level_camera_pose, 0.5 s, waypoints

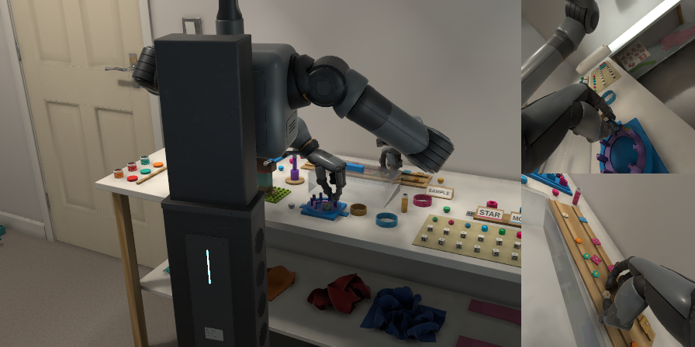R 396 709 1687, -1 100 0, -8 0 100, 11, tips 17 27 107, 26 65 109, 6 44 74, -13 40 66. L 188 663 1452, 17 98 -13, -87 21 45, 0, tips 17 -36 124, 24 -55 125, 6 -45 63, -14 -43 56. Base. Camera 725, -1 38 93, 100 3 0
R599677672499600500492500600011t500500500i500500500m500500500r500500500 L547666613517598487413521545000t500500500i500500500m500500500r500500500 B500500500

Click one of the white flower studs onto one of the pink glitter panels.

Lt503489497i499510496r500501501
